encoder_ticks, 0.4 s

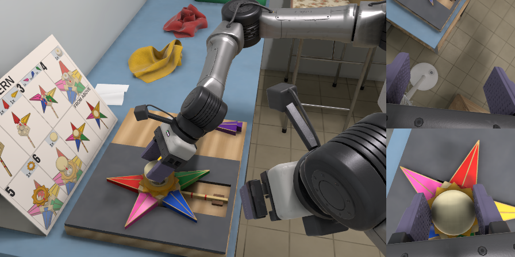R joints 84 20 -97 98 -136 65 72, 604 9 115, 63 20 -75, 31 -95 0, 54. L joints 80 75 -49 123 -60 85 -22, 390 291 349, 14 -55 -82, -97 -25 0, 94. Torso joints 297. Base. Camera 500 608 713, 2 -77 -63, -100 -3 0
3007,2279,945,3161,501,2785,2871,54,2956,2897,1490,3445,1362,3017,1798,94,297,0,0,2048

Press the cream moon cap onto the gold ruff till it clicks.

2999,2274,942,3162,491,2787,2878,44,2956,2897,1490,3445,1362,3017,1798,94,297,0,0,2048
